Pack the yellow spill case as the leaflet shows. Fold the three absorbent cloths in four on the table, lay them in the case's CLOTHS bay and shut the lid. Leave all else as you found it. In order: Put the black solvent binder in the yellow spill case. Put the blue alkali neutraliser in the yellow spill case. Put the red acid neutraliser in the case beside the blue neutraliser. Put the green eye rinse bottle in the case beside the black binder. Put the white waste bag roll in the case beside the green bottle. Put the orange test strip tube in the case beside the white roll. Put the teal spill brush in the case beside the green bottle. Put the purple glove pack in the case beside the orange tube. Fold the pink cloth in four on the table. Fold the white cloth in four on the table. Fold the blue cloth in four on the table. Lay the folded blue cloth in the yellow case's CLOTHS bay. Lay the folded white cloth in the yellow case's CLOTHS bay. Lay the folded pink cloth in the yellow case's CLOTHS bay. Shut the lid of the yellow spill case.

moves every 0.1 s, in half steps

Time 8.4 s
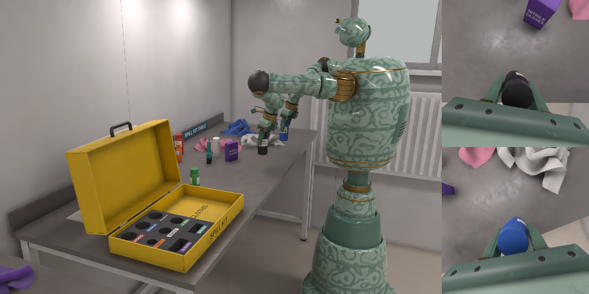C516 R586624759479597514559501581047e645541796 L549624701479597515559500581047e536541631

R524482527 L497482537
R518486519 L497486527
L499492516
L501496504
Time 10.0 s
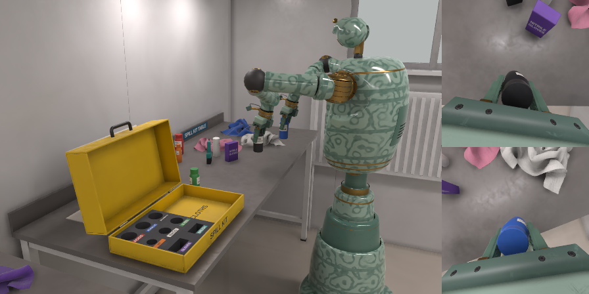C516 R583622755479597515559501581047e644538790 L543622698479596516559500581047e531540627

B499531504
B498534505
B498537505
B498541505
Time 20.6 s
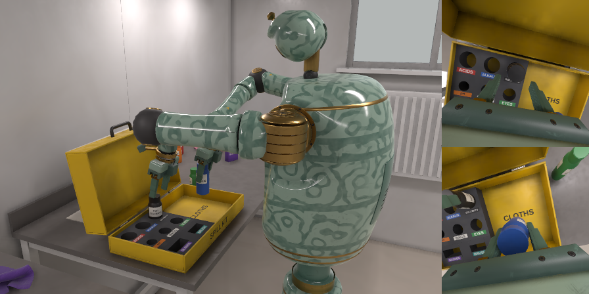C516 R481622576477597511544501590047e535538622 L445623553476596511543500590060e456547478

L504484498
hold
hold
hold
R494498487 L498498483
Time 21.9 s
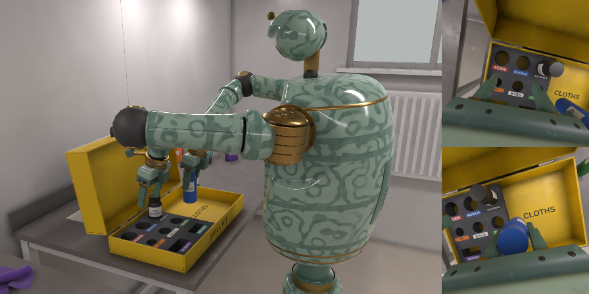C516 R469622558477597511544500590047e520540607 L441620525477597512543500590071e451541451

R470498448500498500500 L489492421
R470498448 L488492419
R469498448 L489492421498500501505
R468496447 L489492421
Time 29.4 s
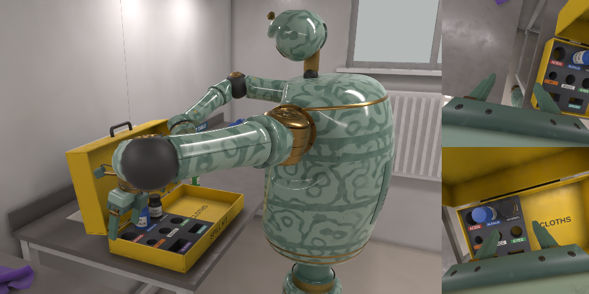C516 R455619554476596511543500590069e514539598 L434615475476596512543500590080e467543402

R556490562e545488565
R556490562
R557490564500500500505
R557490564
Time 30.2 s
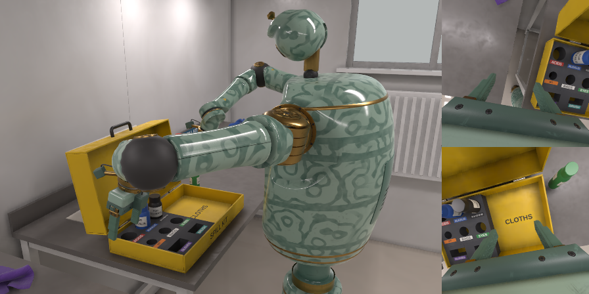C516 R479614581476596511543500590077e538533623 L434615475476596512543500590080e467543402

R541492545499500498503
R530494534
R523496525
R513498514
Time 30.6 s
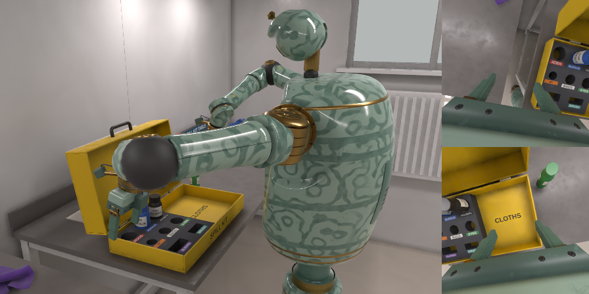C516 R486613588476597510543501590080e548532628 L435615475476596512543500590080e467543402

hold
hold
hold
hold
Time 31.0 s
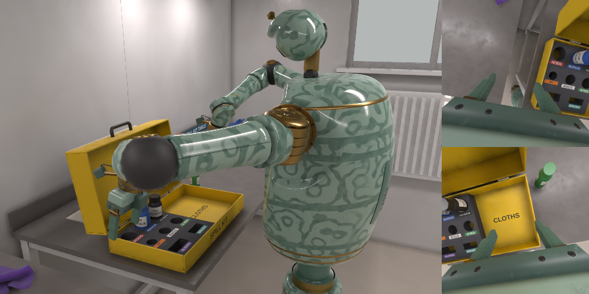C516 R486613589477597511543500590080e548532628 L434615475476596511543500590080e467543402

E500502
E500518
E500545
E500571
E500578
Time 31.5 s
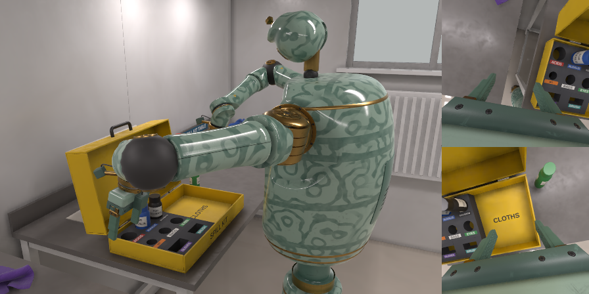C516 R486613589477597511543500590080e548532628 L434615475476596511543500590080e467543402

E500561
hold
hold
hold
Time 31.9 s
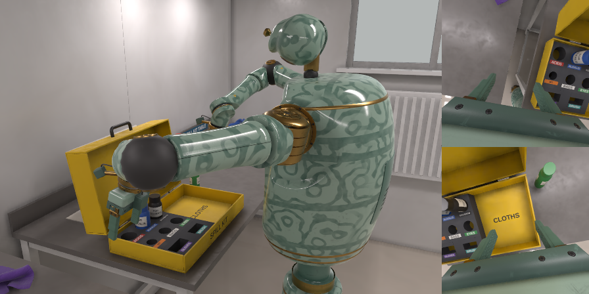C516 R486613589477597511543500590080e548532628 L435615475476596511543500590080e467543402

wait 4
R500498500 L500498500
Re500502500 Le501504497
R500496500e501506502 Le500510496
Re504510503 L502498499e502516495
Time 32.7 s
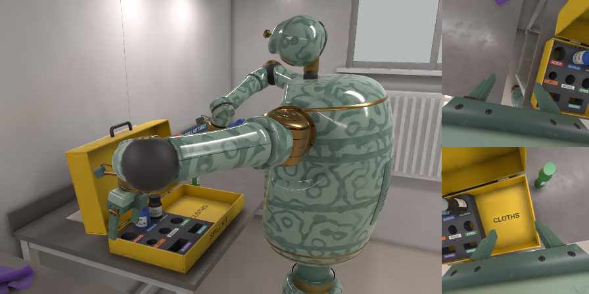C516 R486612589477597511543500590080e548532629 L434615475476596512543500590080e467544401

Re504512503 Le502518495
Re504514503 Le502520495
Re504516503 L502498499e500524496
R502498499e504520505 Le500530496
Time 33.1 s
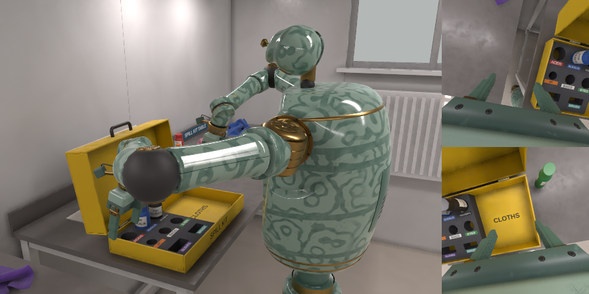C516 R486612589477597511543500590080e549535629 L435615475476596512543500590080e468549400

Re504518505 Le498528496
Re504516503 Le498524496
Re501522502 Le498530496
Re504522505 Le496534497
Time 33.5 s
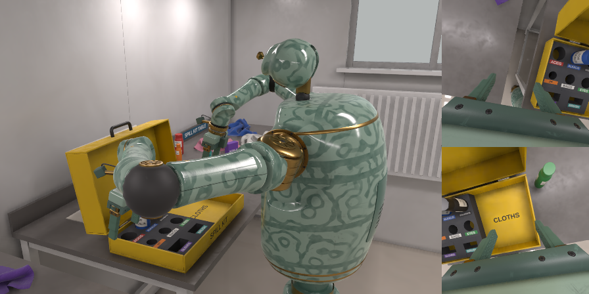C516 R486612589477597511543500590080e550540630 L435615475476596511543500590080e468555399

Re504522505 Le496532497
Re502522504 Le497530499
R502500499e501520502 L503500501e497526499
R502502499e501522502 Le496528500
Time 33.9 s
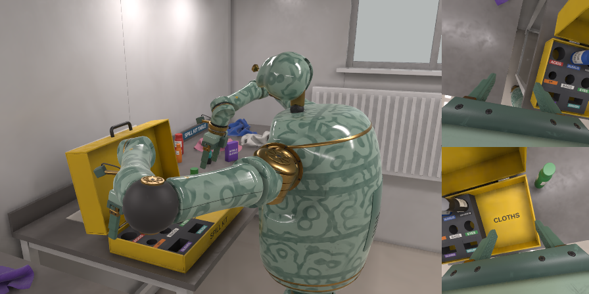C516 R486612589476597511543500590080e551544631 L435615475476596511543500590080e467561399

Re501522502 Le496528500
hold
Re498508501 L500500500e498510501
R502500499
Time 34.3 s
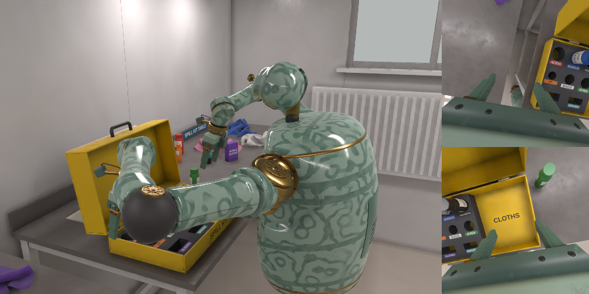C516 R486612589476597511543500590080e551547632 L434615475476596511543500590080e466566399

hold
hold
hold
hold
E501498
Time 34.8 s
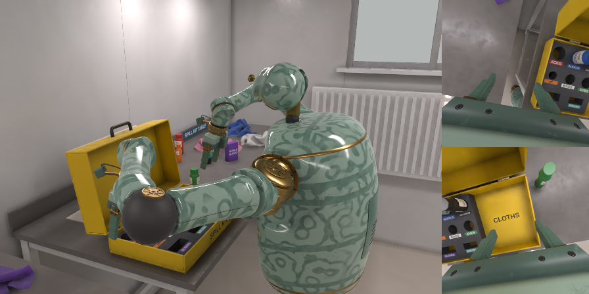C516 R486612589477597511543500590080e551548632 L435615475476596511543500590080e466566399

E509482
E523454
E537426
E543414
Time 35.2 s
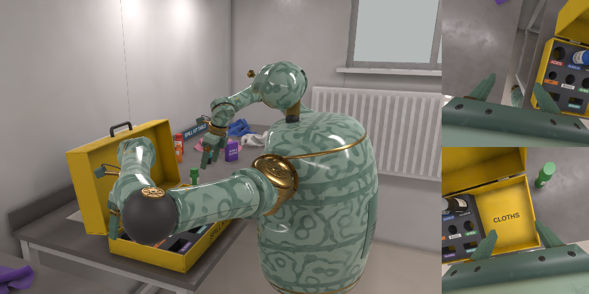C516 R486613589477597511543500590080e551548632 L434615475476596511543500590080e466566399

E537425
hold
hold
hold
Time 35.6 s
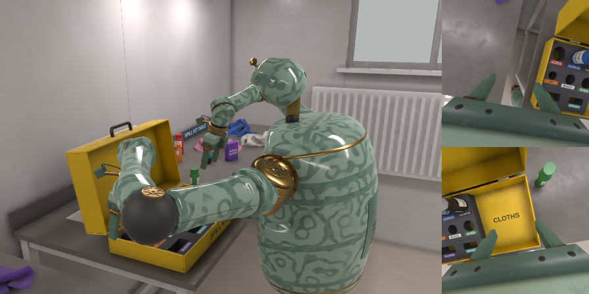C516 R486613589477597511543500590080e551548632 L434615475476596511543500590080e466566399

hold
hold
hold
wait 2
B500496500
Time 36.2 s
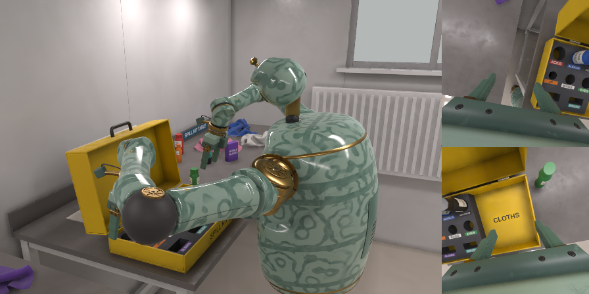C516 R486613589477597511543500590080e551548632 L434615475476596511543500590080e466566399

B500490500
B501484500
B501477500
B501471500
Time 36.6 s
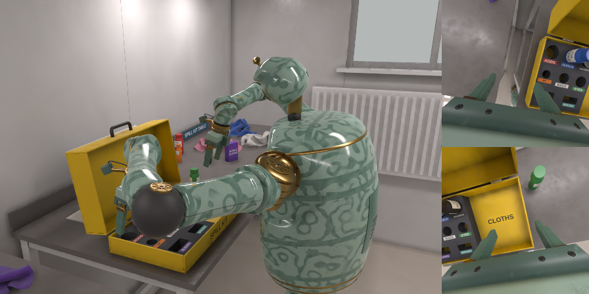C516 R489613596477597511543500590080e554548638 L438615483476596511543500590080e469566405

B501466499
B501461499
B502455500
B502451500
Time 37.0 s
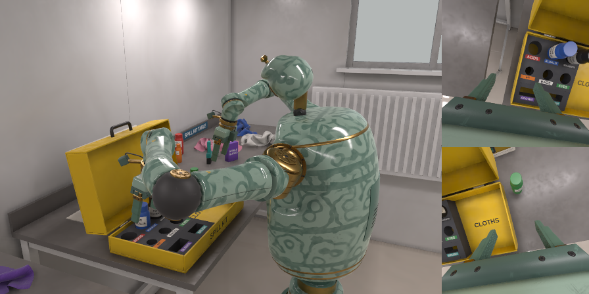C516 R497612613477597511543500590080e561548653 L445615499476596511543500590080e475566420

B502446499
B502444499
B502440500
B502438499
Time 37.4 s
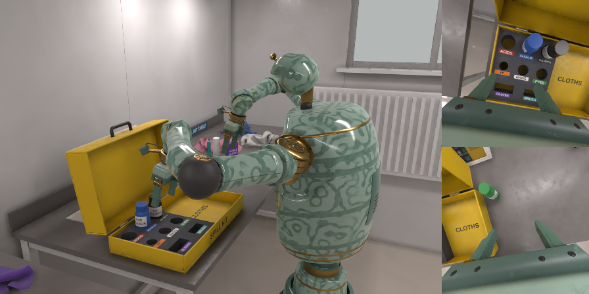C516 R507613636477597511543500590080e571548675 L455615522476596511543500590080e485566443

B503435499
B503434499
B502433499
B502433499
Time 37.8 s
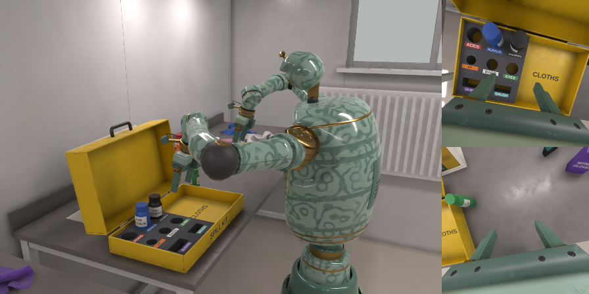C516 R519613662477597511543500590080e583548701 L466615549476596511544500590080e496566469

B503434500
B503436500
B502437499
B502440499
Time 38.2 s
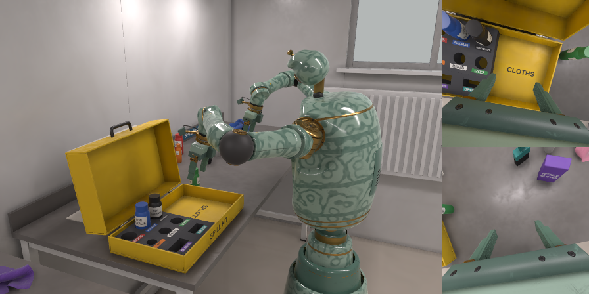C516 R530613688477597511544500590080e594548727 L477615575476596511544500590080e507566495

B502443499
B502445500
B502450500
B501456499
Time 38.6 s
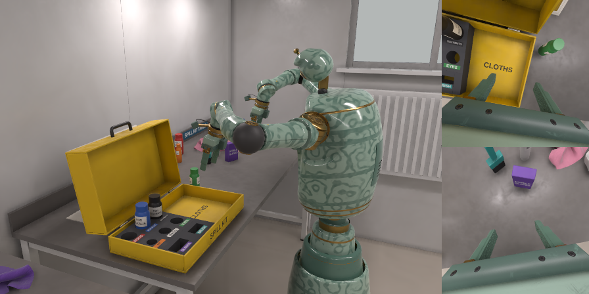C516 R540613709477597511544501590080e604548749 L487615596476596511544500590080e517566517

B501460499
B501465500
B501471500
B501477500
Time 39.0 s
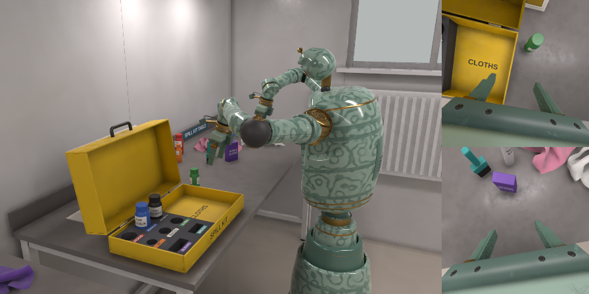C516 R546613722477597511544501590080e611548763 L493615609476596511544501590080e523566531

B501483500
B501489500
hold
B502494496
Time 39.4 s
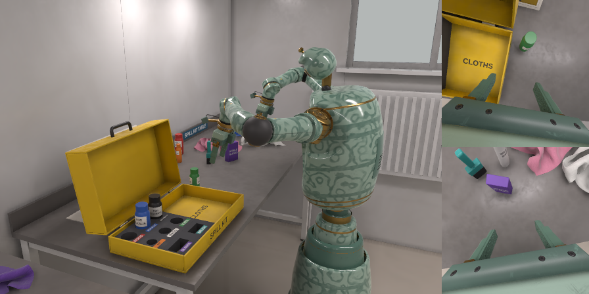C516 R547613726477597511544501590080e613548767 L494615613476596511544500590080e525566536

B505485490
B509474483
B513464476
R502502506500500500500 B516456470
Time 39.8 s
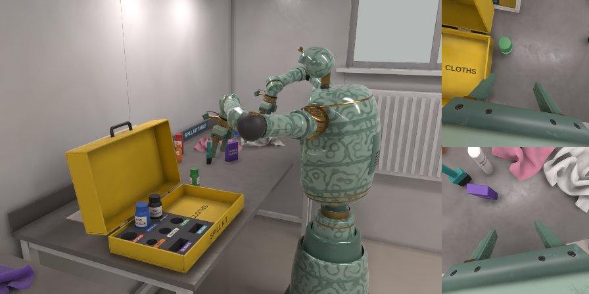C516 R554613744478597512549500587080e621548779 L495615634477596513549500587080e522566552

R501500502 B518449466
B520443463
B521440461
B522437459
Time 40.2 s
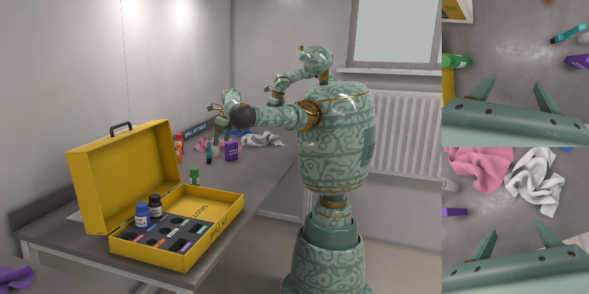C516 R571613777479597515559500581080e640548804 L499615675479596515559500581080e517566589

B521439460
B520440461
B518446465
B516454470
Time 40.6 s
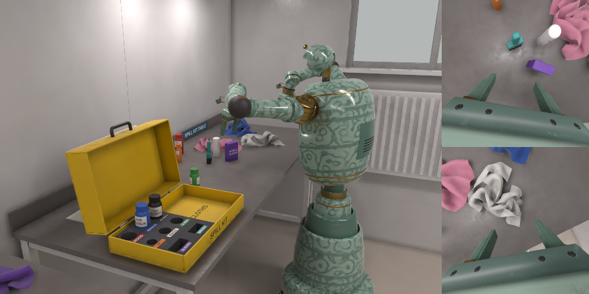C516 R592613808481597517567500574080e663548827 L509615715480596517568501574080e516566628

B514463476
B510472482
B506482489
hold
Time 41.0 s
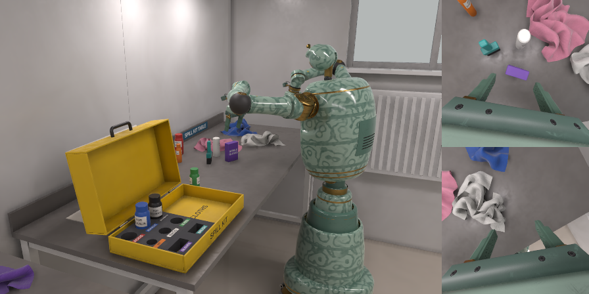C516 R601613821482597518571500571080e676548838 L514615731481596518571501571080e518566647

hold
hold
hold
hold
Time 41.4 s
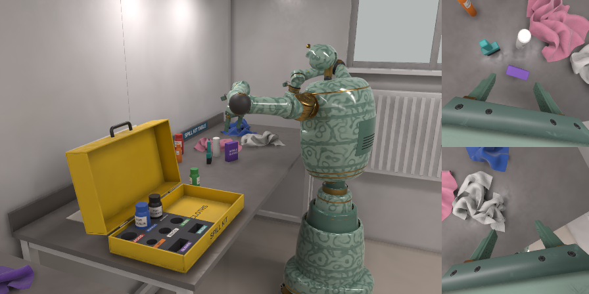C516 R601613820482597518571500571080e676548838 L514615730481596518571500571080e518566648

hold
hold
L483498504501498502500
L464496511503496505500
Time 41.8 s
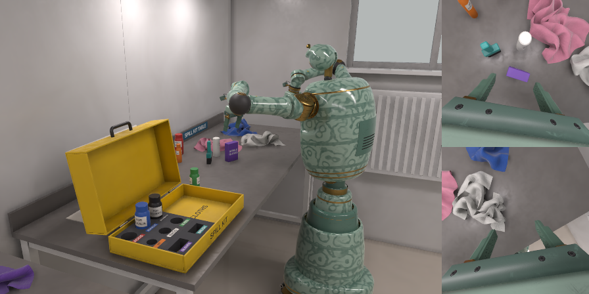C516 R601613820482597518571500571080e676548838 L511615731480596519570501571080e518566648

L447496518506494506500
L433496522507492507500
L426496522506492508500
L423494525507492510500
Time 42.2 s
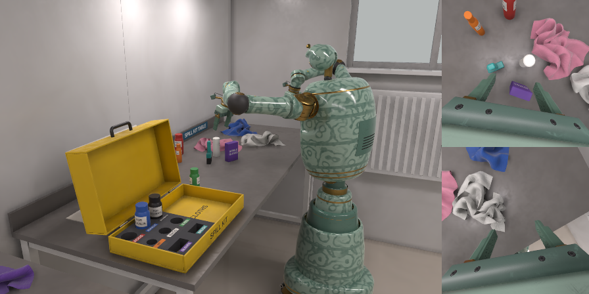C516 R601613820482597518571500571080e676548838 L497614736474594522566501575080e517566651

L419492527508490509500
L419492527508490509500
L418494525509490511500
L418494525508492512500
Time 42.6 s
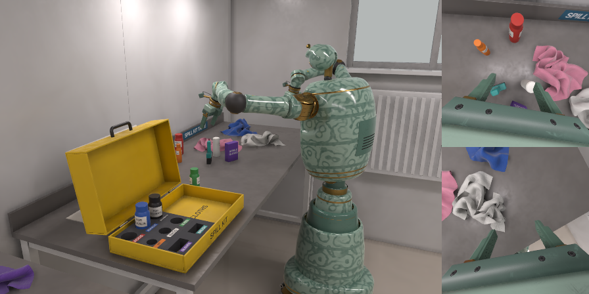C516 R601613820482597518571500571080e676548838 L479613742467591525561500580080e514566657

L421494526508492512500e490498533
L422496527508490509500e492498534
L425504528508492509500e490500540
L429512530506494508500
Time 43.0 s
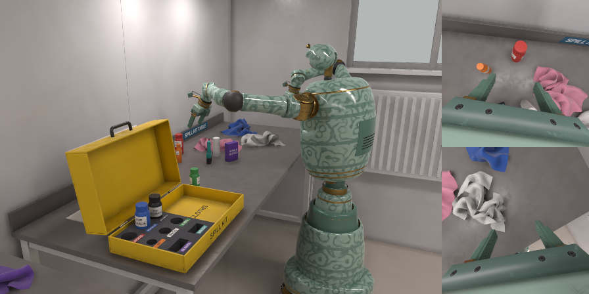C516 R601613820482597518571500571080e676548838 L462614748460588527556500583080e512566665

L436524533503496505500
L440534537
L451536535
L461532528
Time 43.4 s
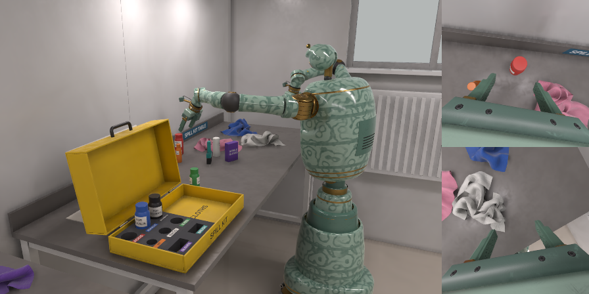C516 R601613820482597518571500571080e676548838 L450621756459587527555500584080e510569677

L473524520
L481518515
L489510509
hold
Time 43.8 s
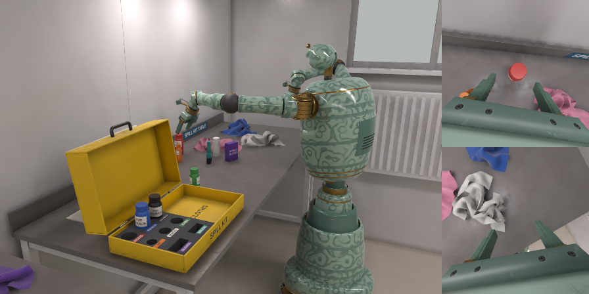C516 R601613820482597518571500571080e676548838 L447625758459587527555500584080e510572683

hold
hold
L497508502
L492520506501500502496
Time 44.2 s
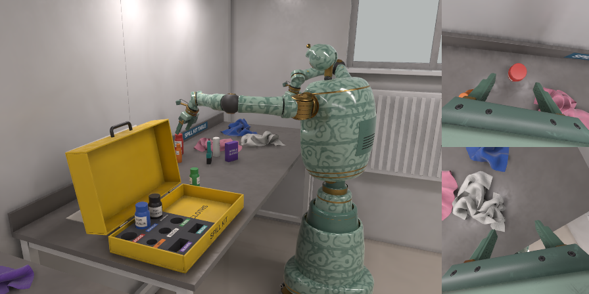C516 R601613820482597518571500571080e676548838 L446626759458587528555500584080e510572684

L489534509
L488542510
L487546513500500500497
L484546513500500500495
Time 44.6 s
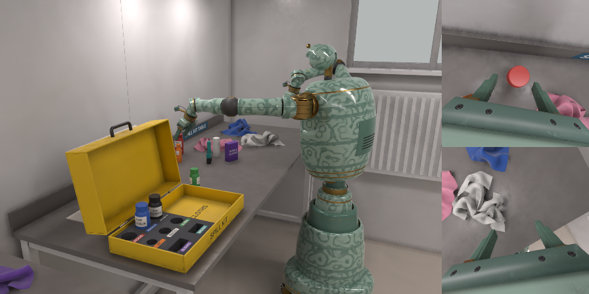C516 R601613820482597518571500571080e676548838 L443636762458587528555500584071e510577689

L486542512
L489534509
L493526507
L494518506499500503500
